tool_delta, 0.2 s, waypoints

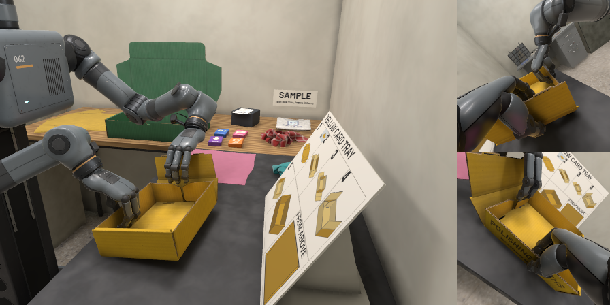R -245 414 633, 0 100 0, 99 0 -16, 0, tips 17 41 124, 24 55 124, 6 54 124, -13 51 120. L -132 358 758, -7 96 -26, 25 27 93, 45, tips 16 -14 124, 26 -75 124, 6 -76 124, -15 -70 121. Base. Camera 444, 0 35 93, 100 -1 0

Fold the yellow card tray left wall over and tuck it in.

R500500508501500500501t504527488i499485494m500494498r500499499 L501492490499500500501t501499499i500497500m500497500r499492500 B500500500
